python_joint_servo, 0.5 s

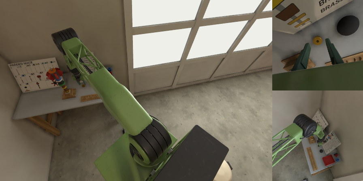R joints 3 76 75 0 29 -141, 1003 -53 34, 0 0 -100, -68 -73 0, 48. Torso joints 873. Base. Camera -7 143 1066, 43 -42 -80, -70 -71 0
arm.servo_j([0.056, 1.327, 1.308, 0.003, 0.510, -2.454])
arm.gripper.move(0.048)
torso.move(0.873)
base.move(0.000, 0.000, 0.000)

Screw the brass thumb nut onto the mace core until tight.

arm.servo_j([0.056, 1.366, 1.279, 0.003, 0.500, -2.465])
arm.gripper.move(0.034)
